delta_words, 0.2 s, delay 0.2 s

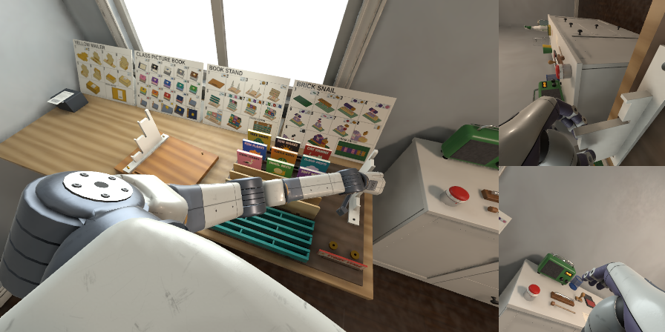R 594 372 47, 32 85 42, 50 -53 68, 96, tips 15 -12 123, 21 106 124, 4 106 125, -13 107 122, -28 104 102. L 437 650 424, 25 67 70, -94 0 34, 21, tips 15 -29 124, 24 -65 125, 6 -65 125, -10 -40 66, -21 -39 60. Base. Head 37 52. Camera 750, 0 79 61, 100 0 0

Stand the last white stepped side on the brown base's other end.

R right 0 tipaway 0t500500500i500500500m500500500r500500500l500500500 L down 9 tipaway 0 close 11t500494500i500505500m500506500r500500500l500500500 B500500500
